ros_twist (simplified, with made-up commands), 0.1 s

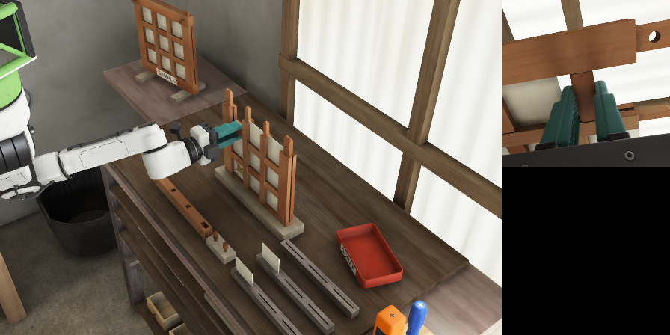R 899 -139 1065, 92 -40 0, 0 0 100, 21. Base. Camera -144 -819 1980, 66 40 -64, 51 -86 0

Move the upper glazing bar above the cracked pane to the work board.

twist: {linear: {x: 0.003, y: 0.002, z: 0.108}, angular: {x: 0.00, y: 0.00, z: 0.00}}
gripper: {position: 0.017}
cmd_vel: {linear: {x: 0.000, y: 0.000}, angular: {z: 0.00}}
